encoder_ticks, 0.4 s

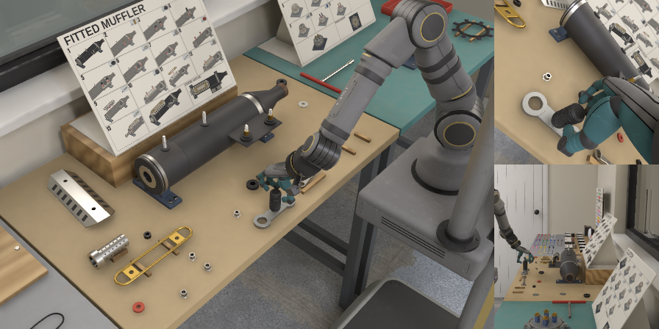R joints -28 23 39 123 -74 49 120, 312 316 872, 0 0 -100, 100 0 0, 26, tips 13 13 91, 13 66 91, 5 37 62. Torso joints 524. Base. Camera -305 1087 1828, 51 -56 -66, -74 -67 0
1729,2314,2491,3444,1201,2603,3416,26,13,13,91,13,66,91,5,37,62,524,0,0,2048

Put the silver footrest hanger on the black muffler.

1726,2318,2490,3445,1196,2603,3421,18,14,18,91,14,61,92,5,37,62,524,0,0,2048
